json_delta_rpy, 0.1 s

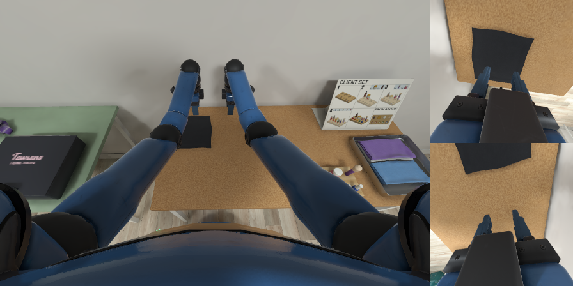R 702 -79 206, 0 0 -100, 100 1 0, 48. L 699 99 207, 0 0 -100, -100 -1 0, 49. Base. Head 0 58. Camera 100 0 827, 53 0 -85, 0 -100 0

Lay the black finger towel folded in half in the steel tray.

{"base": {"forward": 0.2, "left": 3.2, "turn_left": 0.0}}
